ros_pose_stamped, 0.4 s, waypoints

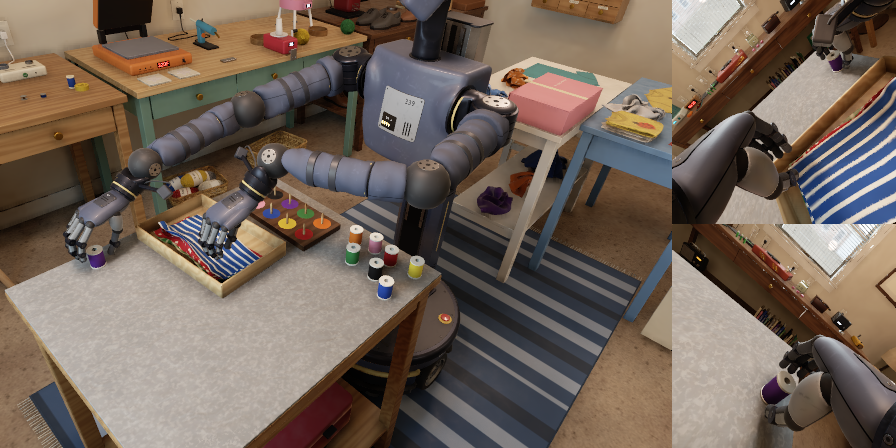R 851 -239 816, 33 4 -94, 93 13 33, 53, tips 15 13 124, 21 80 125, 4 81 126, -13 81 122, -28 83 109. L 668 -35 861, 14 -2 -99, -98 12 -14, 23, tips 15 -28 124, 21 -66 125, 4 -66 125, -13 -66 121, -27 -68 109. Base. Camera 1101 669 1525, -61 -53 -59, -69 72 7
right_pose: {position: {x: 0.8514, y: -0.2388, z: 0.8158}, orientation: {x: 0.649, y: 0.742, z: 0.126, w: 0.112}}
right_gripper: {position: 0.0530}
right_thumb: {thumb_x: 0.0150, thumb_y: 0.0128, thumb_z: 0.1245}
right_index: {index_x: 0.0209, index_y: 0.0805, index_z: 0.1253}
right_middle: {middle_x: 0.0037, middle_y: 0.0812, middle_z: 0.1257}
right_ring: {ring_x: -0.0125, ring_y: 0.0814, ring_z: 0.1216}
right_little: {little_x: -0.0277, little_y: 0.0830, little_z: 0.1088}
left_pose: {position: {x: 0.6680, y: -0.0352, z: 0.8613}, orientation: {x: -0.661, y: 0.747, z: -0.056, w: 0.046}}
left_gripper: {position: 0.0229}
left_thumb: {thumb_x: 0.0152, thumb_y: -0.0278, thumb_z: 0.1242}
left_index: {index_x: 0.0208, index_y: -0.0657, index_z: 0.1252}
left_middle: {middle_x: 0.0039, middle_y: -0.0657, middle_z: 0.1254}
left_ring: {ring_x: -0.0127, ring_y: -0.0664, ring_z: 0.1215}
left_little: {little_x: -0.0273, little_y: -0.0684, little_z: 0.1094}
base: {forward: 0.0000, left: 0.0000, turn_left: 0.000}

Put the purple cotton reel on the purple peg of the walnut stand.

right_pose: {position: {x: 0.8514, y: -0.2379, z: 0.8146}, orientation: {x: 0.647, y: 0.744, z: 0.126, w: 0.108}}
right_gripper: {position: 0.0425}
right_thumb: {thumb_x: 0.0150, thumb_y: 0.0188, thumb_z: 0.1244}
right_index: {index_x: 0.0209, index_y: 0.0755, index_z: 0.1253}
right_middle: {middle_x: 0.0037, middle_y: 0.0752, middle_z: 0.1257}
right_ring: {ring_x: -0.0126, ring_y: 0.0764, ring_z: 0.1216}
right_little: {little_x: -0.0277, little_y: 0.0760, little_z: 0.1088}
left_pose: {position: {x: 0.6676, y: -0.0349, z: 0.8606}, orientation: {x: -0.665, y: 0.744, z: -0.053, w: 0.045}}
left_gripper: {position: 0.0230}
left_thumb: {thumb_x: 0.0153, thumb_y: -0.0279, thumb_z: 0.1242}
left_index: {index_x: 0.0208, index_y: -0.0655, index_z: 0.1250}
left_middle: {middle_x: 0.0039, middle_y: -0.0655, middle_z: 0.1254}
left_ring: {ring_x: -0.0127, ring_y: -0.0665, ring_z: 0.1215}
left_little: {little_x: -0.0273, little_y: -0.0686, little_z: 0.1094}
base: {forward: 0.0000, left: 0.0000, turn_left: 0.001}
